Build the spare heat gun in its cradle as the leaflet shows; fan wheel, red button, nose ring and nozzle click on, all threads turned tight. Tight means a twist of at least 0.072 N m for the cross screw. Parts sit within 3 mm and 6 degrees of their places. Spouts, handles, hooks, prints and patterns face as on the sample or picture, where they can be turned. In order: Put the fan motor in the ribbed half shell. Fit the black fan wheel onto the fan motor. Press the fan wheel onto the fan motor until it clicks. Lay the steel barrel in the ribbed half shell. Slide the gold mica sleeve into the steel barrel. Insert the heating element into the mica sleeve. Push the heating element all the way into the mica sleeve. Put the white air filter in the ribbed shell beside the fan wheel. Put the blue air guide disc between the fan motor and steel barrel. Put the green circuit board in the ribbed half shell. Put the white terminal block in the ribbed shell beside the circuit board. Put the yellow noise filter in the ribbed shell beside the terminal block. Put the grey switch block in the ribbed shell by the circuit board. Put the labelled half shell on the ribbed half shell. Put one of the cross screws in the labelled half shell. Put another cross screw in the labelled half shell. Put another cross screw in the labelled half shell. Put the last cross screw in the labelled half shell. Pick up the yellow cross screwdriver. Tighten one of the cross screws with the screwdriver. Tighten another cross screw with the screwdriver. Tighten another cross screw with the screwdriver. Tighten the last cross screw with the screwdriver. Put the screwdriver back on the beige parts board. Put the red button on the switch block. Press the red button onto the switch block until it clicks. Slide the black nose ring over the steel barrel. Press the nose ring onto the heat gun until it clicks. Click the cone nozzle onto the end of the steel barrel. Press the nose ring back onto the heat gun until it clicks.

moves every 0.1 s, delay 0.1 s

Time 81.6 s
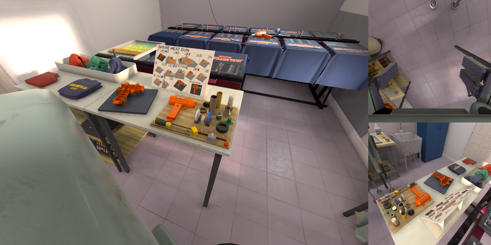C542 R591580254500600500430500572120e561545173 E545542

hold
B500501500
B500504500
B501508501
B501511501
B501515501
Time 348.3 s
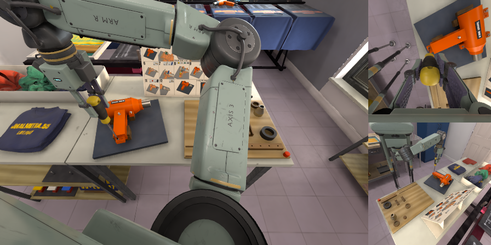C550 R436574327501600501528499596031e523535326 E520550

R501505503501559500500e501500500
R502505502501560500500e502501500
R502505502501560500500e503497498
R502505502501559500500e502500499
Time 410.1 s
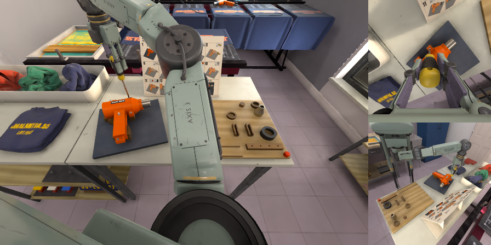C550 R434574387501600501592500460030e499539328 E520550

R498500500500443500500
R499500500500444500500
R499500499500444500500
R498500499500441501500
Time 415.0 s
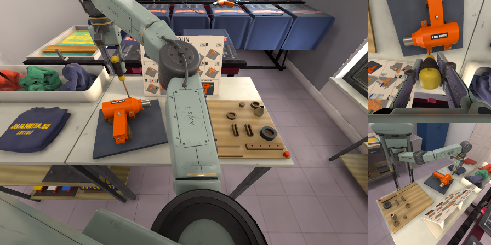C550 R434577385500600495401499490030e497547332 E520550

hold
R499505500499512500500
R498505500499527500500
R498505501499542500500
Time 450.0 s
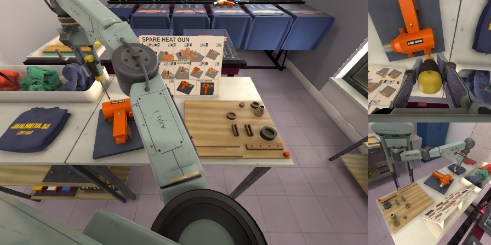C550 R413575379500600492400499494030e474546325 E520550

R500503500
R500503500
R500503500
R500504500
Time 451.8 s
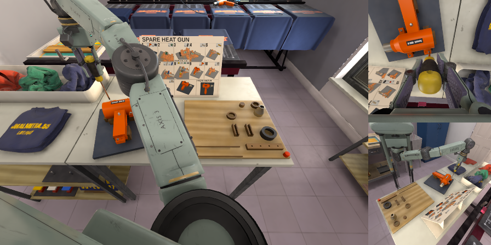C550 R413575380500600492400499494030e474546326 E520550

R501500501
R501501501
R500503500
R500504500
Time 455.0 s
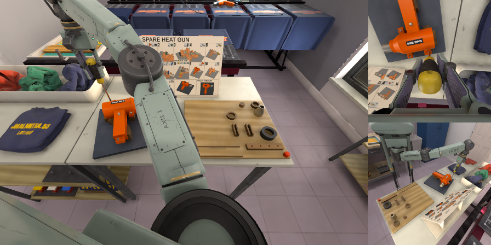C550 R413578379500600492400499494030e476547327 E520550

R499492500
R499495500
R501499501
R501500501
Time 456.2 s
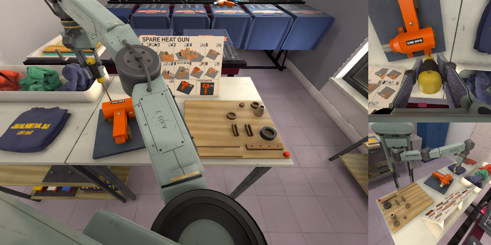C550 R413578380500600491400499494030e475547326 E520550

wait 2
R500498498
R500497498501500500500
R500499498
R500502500
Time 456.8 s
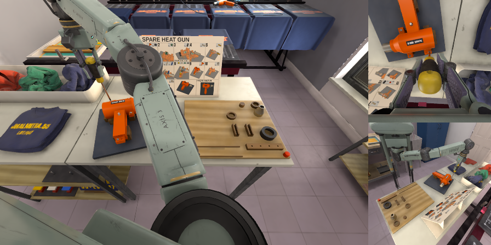C550 R413577379500600492400499494030e476547327 E520550

R500504500
R500504500
R500503500
R500503500
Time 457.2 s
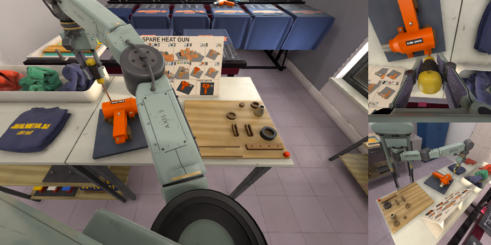C550 R413578379500600493400500494030e477547327 E520550

hold
hold
R499502499500511500500
R499503499500526500500
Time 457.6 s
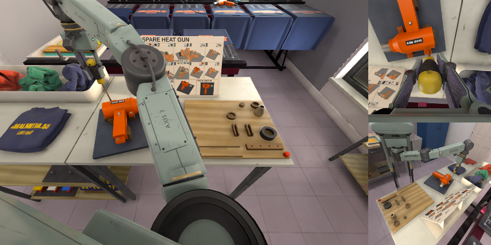C550 R413579379500600493400499494030e478548328 E520550

R499503500499541500500
R498503501499552500500
R498503501499558500500
R499503501499558500500
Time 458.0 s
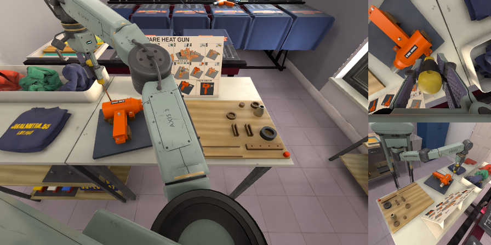C550 R412579380496600495418499558030e481547329 E520550

R499503502499559501500
R499503502499559500500
R500503502499559500500
R500503502499558500500
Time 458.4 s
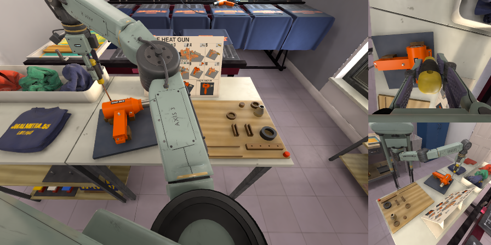C550 R412579380493600499481499598030e486546330 E520550

R501503502499559500500
R501503501499559500500
R501503501499560500500
R501503501499559500500
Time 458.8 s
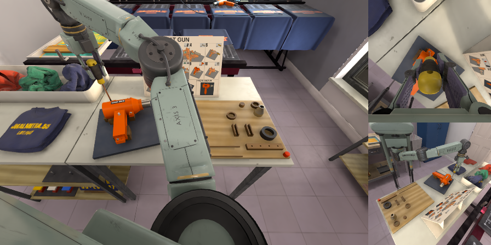C550 R413579381495600506571500571030e488544329 E520550

R501503500499560500500
R502503500499558500500
R502503500499558500500
R501503499499558500500
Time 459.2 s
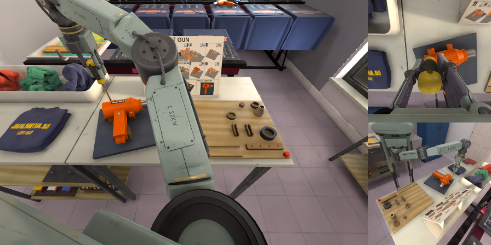C550 R413579381500600508600500490030e486542328 E520550

R501503498499559500500
R501503498499559500500
R501503498499558500500
R501503498499556500500
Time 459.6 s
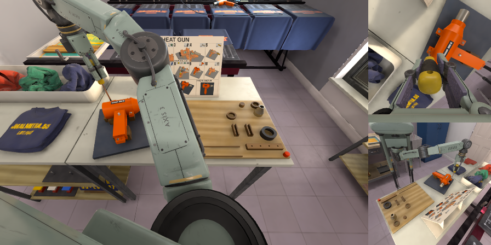C550 R414579381506600504556500417030e481541326 E520550

R500503498499546500500
R500502499499533500500
R500500499
R500497499499498499500
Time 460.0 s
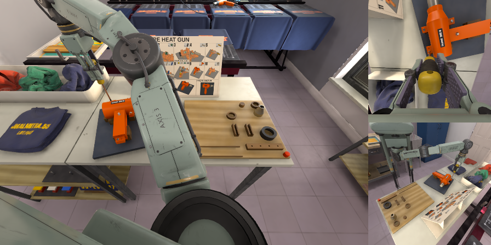C550 R414579380507600500500500400030e478541325 E520550

R500496500499484500500
R500496500499473500500
R500497502500460500500
R499499502500449500500
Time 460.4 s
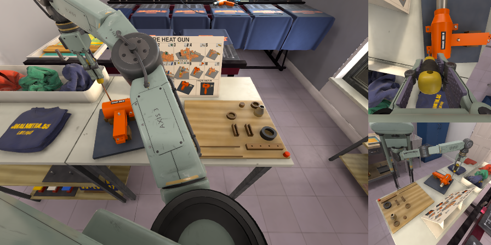C550 R414577380507600501529499404030e478541325 E520550

R499500502500444500500
R498500501500443500500
R498500501500442501500
R498499501500443501500
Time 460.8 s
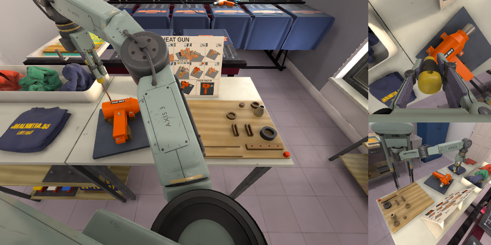C550 R414577381503600506591500458030e481541326 E520550

R499499501500443500500
R498500500500442500500
R498500499500443500500
R498500499500443500500
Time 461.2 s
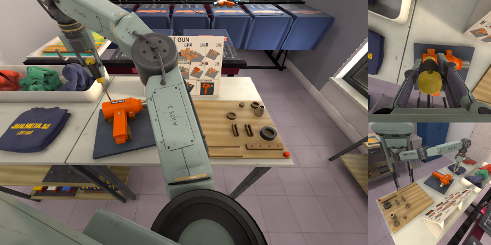C550 R413577381497600507591500542030e486542328 E520550

R498500498500442500500
R499500498500442500500
R500500498500443500500
R500500498500442500500
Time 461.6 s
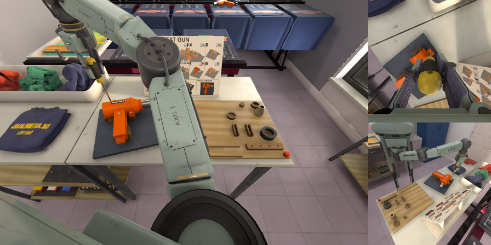C550 R412577381493600502527500596030e487544329 E520550

R500500498500442500500
R500500498500443500500
R500500498500442500500
R502500499500443499500
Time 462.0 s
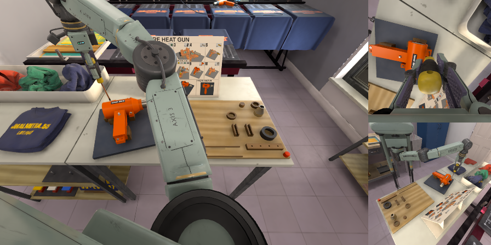C550 R412577380493600496444499583030e484546329 E520550

R502500499500443499500
R502500499500444500500
R501500499500454500500
R501501500500467500500
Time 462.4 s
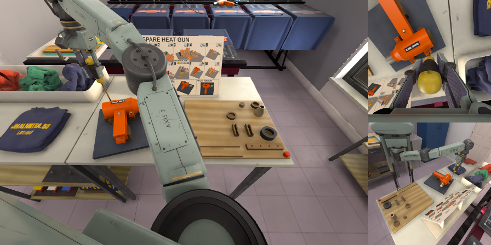C550 R413577379498600493401499514030e478547327 E520550

R500502499500482500500
R501503500
R501504500
R500505501
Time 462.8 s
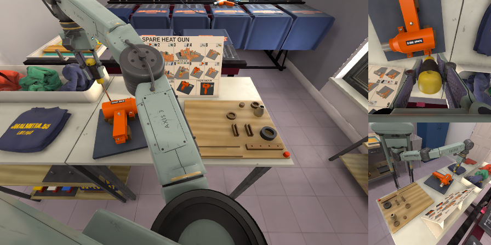C550 R413578379500600493400499491030e477547327 E520550

R500506501
hold
hold
R500502501
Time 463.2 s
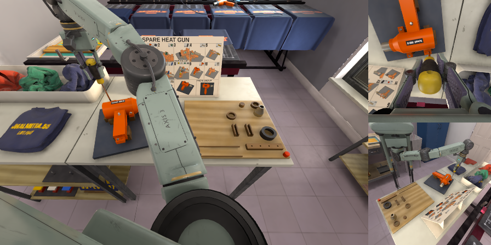C550 R413578379500600493400499492030e477547328 E520550

R499499501
R500498500
R500497500
R501497501
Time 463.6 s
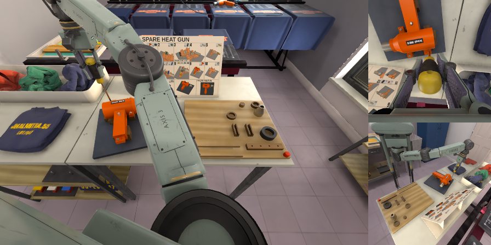C550 R413578379500600492400500492030e477547327 E520550

hold
R500501501
R500503501
R500504500
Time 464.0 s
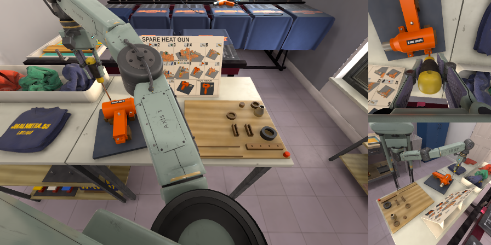C550 R413578380500600492400499492030e476547327 E520550

R500504500
R500503500
R500503500
hold
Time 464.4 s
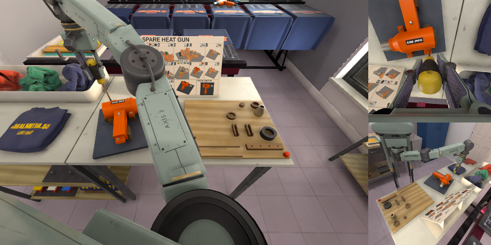C550 R413579380500600493400499492030e477548327 E520550

R500503500
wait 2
R500502499500504500500
R499502499500509500500
R498502499499517500500
